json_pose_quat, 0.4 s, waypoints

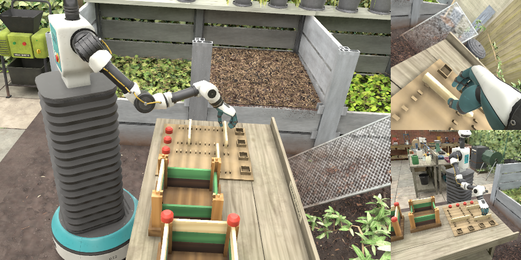R 603 -412 91, 0 2 -100, 94 -34 -1, 28, tips 15 25 125, 21 69 125, 4 68 125, -13 69 121, -27 71 110. Base. Camera -342 -1706 1045, 43 73 -53, 88 -48 5
{"arm": {"position": [0.603, -0.412, 0.091], "rotation": [0.007, -0.818, -0.575, -0.003], "gripper": 0.028, "thumb": [0.015, 0.025, 0.125], "index": [0.021, 0.069, 0.125], "middle": [0.004, 0.068, 0.125], "ring": [-0.013, 0.069, 0.121], "little": [-0.027, 0.071, 0.110]}, "base": [0.000, 0.000, 0.000]}

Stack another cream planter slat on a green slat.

{"arm": {"position": [0.604, -0.413, 0.084], "rotation": [-0.001, -0.818, -0.575, 0.000], "middle": [0.004, 0.069, 0.125]}}
